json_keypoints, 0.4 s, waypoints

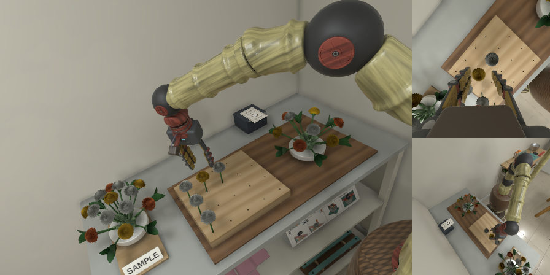R 503 448 189, 16 -14 -98, -49 -87 4, 55. Base. Camera -161 455 761, 81 -5 -59, -21 -96 -20
{"arm": {"points": [483.6, 464.0, 306.7, 521.4, 480.3, 187.9, 485.1, 415.1, 190.9]}, "base": [0.0, 0.0, 0.000]}

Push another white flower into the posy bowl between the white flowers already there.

{"arm": {"points": [456.2, 532.0, 290.2, 496.6, 553.4, 173.1, 461.6, 487.3, 172.9]}, "base": [0.1, -0.1, 0.000]}
